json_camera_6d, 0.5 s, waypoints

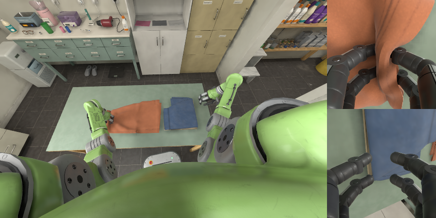R 297 -53 831, -44 42 79, -90 -18 -40, 24, tips 18 -20 146, 18 20 146, -18 20 147, -18 -20 146. L -446 98 907, -1 45 89, -100 2 -2, 2, tips 18 9 146, 18 -9 145, -18 -6 145, -18 12 146. Base. Head -12 63. Camera 871, 0 -45 -89
{"right": {"position": [0.297, -0.053, 0.831], "rotation": [0.031, 0.888, -0.459, -0.899, -0.176, -0.402], "gripper": 0.024, "thumb": [0.018, -0.020, 0.146], "index": [0.018, 0.020, 0.146], "middle": [-0.018, 0.020, 0.147], "ring": [-0.018, -0.020, 0.146]}, "left": {"position": [-0.446, 0.098, 0.907], "rotation": [0.022, 0.892, -0.451, -1.000, 0.016, -0.018], "gripper": 0.002, "thumb": [0.018, 0.009, 0.146], "index": [0.018, -0.009, 0.145], "middle": [-0.018, -0.006, 0.145], "ring": [-0.018, 0.012, 0.146]}, "base": [0.000, 0.000, 0.000], "head": [-0.202, 1.098]}

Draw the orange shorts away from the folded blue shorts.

{"right": {"position": [0.297, -0.054, 0.831], "rotation": [0.031, 0.888, -0.459, -0.899, -0.176, -0.402], "gripper": 0.024, "thumb": [0.018, -0.020, 0.146], "index": [0.018, 0.020, 0.146], "middle": [-0.018, 0.020, 0.147], "ring": [-0.018, -0.020, 0.146]}, "left": {"position": [-0.453, 0.099, 0.907], "rotation": [0.022, 0.892, -0.452, -1.000, 0.020, -0.010], "gripper": 0.062, "thumb": [0.018, 0.039, 0.146], "index": [0.018, -0.041, 0.146], "middle": [-0.018, -0.041, 0.146], "ring": [-0.018, 0.040, 0.146]}, "base": [0.000, 0.000, 0.000], "head": [-0.202, 1.098]}
